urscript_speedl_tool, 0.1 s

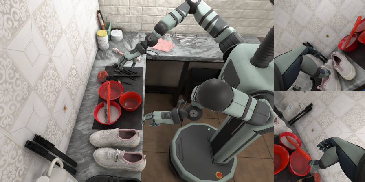R -57 695 715, -33 92 -22, -83 -39 -39, 50, tips 13 8 104, 18 70 105, 3 70 105, -10 71 102. L 62 731 398, -48 88 0, 88 48 2, 52, tips 12 -7 105, 19 -71 105, 5 -72 105, -8 -34 55. Camera 1684, 0 78 62, 100 0 0

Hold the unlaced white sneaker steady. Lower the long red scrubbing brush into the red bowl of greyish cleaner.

halt
